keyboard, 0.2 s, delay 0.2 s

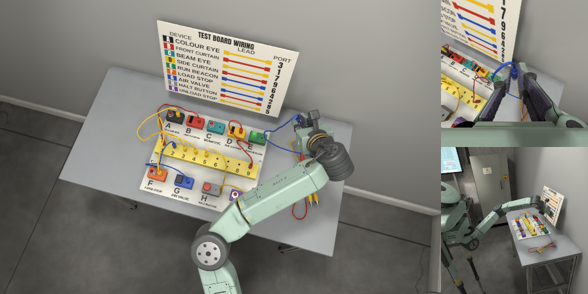R 228 897 401, -12 69 71, 98 -4 21, 13. Base. Camera 2020, -1 94 34, 100 1 0

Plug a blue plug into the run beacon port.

> a26 f46 w11 i3 q13 j2 x5
